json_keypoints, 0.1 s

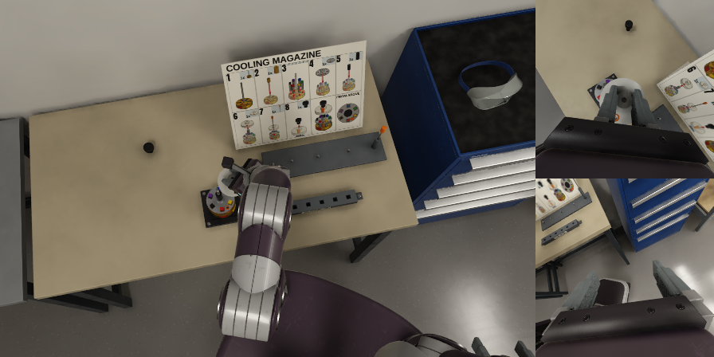R 180 -363 249, 61 30 -73, 33 -94 -10, 94. L 321 386 202, 8 60 -79, 99 -15 -1, 27. Base. Camera -31 126 1396, 31 13 -94, 40 -92 0
{"right": {"points": [106.3, -398.8, 336.8, 160.9, -309.7, 254.8, 199.0, -416.6, 243.3]}, "left": {"points": [311.3, 313.2, 297.1, 344.8, 382.0, 201.7, 298.2, 389.2, 202.2]}, "base": [0.0, 0.0, 0.000]}

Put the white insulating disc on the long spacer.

{"left": {"points": [307.5, 316.6, 297.7, 336.4, 386.2, 202.4, 299.0, 392.0, 202.8]}}
